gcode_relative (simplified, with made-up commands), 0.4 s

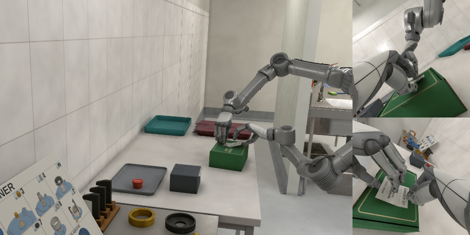R 689 -225 93, 0 11 -99, 47 88 10, 0, tips 18 48 133, 19 57 136, 5 50 133, -11 56 132. L 618 -210 108, 68 -23 -69, -66 21 -72, 25, tips 15 -27 134, 25 -69 135, 7 -69 135, -11 -69 132. Base. Camera 848 1550 626, 5 -97 -23, -100 -6 4

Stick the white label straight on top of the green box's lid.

T2 G91 G1 X-7.4 Y2.3 Z0.6 A0.0 B0.0 C0.0 S22.2
T2 M100 (thumb) 0.4 -4.2 0.1
